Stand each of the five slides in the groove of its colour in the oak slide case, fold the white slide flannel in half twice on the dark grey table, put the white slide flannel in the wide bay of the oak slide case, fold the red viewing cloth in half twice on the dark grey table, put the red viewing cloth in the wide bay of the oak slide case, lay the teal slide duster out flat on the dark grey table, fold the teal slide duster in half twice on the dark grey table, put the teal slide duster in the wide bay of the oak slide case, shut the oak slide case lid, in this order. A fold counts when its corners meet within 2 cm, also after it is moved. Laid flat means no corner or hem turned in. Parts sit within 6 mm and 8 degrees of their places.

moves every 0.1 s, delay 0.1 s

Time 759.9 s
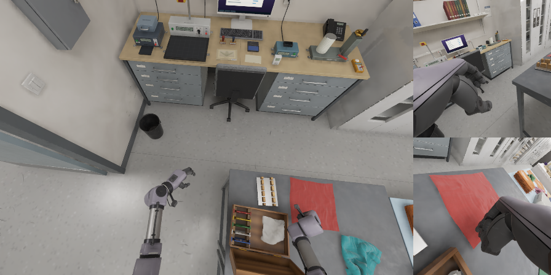C565 R628749243490599494596511524000t521544580i520545624m505543575r489540567l473537560e584644183 L475722289547588510461530413043t515482624i523424625m505424625r489460566l473463559e449652192

R506510501502510492500
R504511501502510493500
R504510501502509494500
R503508501502507495500
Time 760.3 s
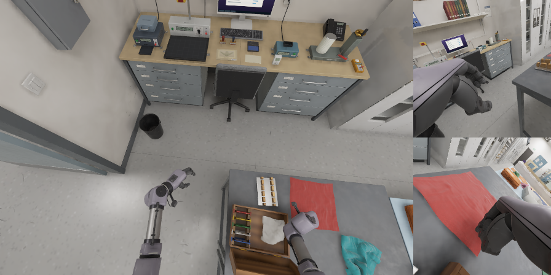C565 R631753243499600498599501511000t521544580i520545624m505543575r489540567l473537560e580647190 L475722289547588510461530413043t515482624i523424625m505424625r489460566l473463559e449652192

R502505501
R500502500500501499500
R500500500
hold
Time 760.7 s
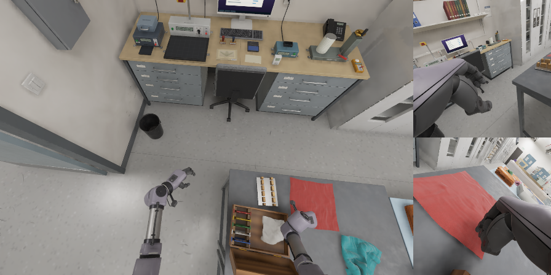C565 R632756243505600500600495502000t521544580i520545624m505543575r489540567l473537560e579649195 L475722289547588510461530413043t515482624i523424625m505424625r489460566l473463559e449652192

R500499500
R498494499500500499500
R495489497
R492486496500499499500
